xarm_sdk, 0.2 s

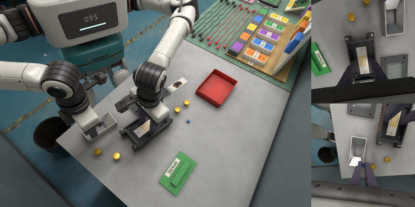R 475 -162 72, 0 0 -100, 99 16 0, 12. L 531 16 39, 0 0 -100, -99 -16 0, 46. Base. Camera 763 -142 613, -43 34 -84, 53 85 7
right.set_servo_cartesian([474.5, -162.0, 72.0, 180.0, 0.1, 99.4])
right.set_gripper_position(79)
left.set_servo_cartesian([530.7, 15.8, 38.8, -179.9, 0.1, -80.5])
left.set_gripper_position(306)
base.move(0.0, 0.0, 0.0)

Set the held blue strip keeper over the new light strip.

right.set_servo_cartesian([474.5, -161.7, 72.1, 180.0, 0.1, 99.4])
right.set_gripper_position(0)
left.set_servo_cartesian([530.7, 15.8, 48.8, -179.9, 0.1, -80.5])
base.move(0.1, 0.0, 0.0)
